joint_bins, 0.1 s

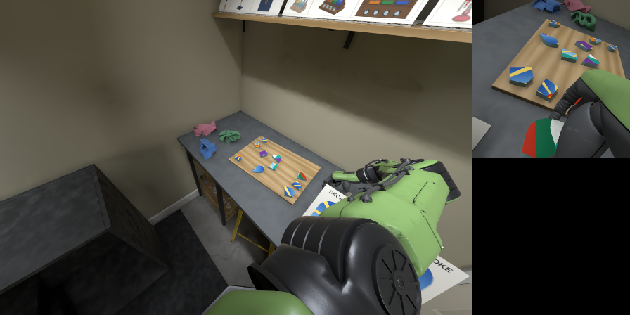R joints -57 75 39 65 81, 141 -661 92, -3 26 -97, 100 5 -1, 32, tips 15 14 124, 15 77 125, 6 45 62, -10 42 56. Torso joints 792. Base. Head -40 45. Camera 112 -57 732, 54 -45 -71, -64 -77 0

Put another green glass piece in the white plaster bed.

130 119 122 130 122 45 128 128 128 128 128 128 128 128 128 128 128 128 128 128 128 128 128 128
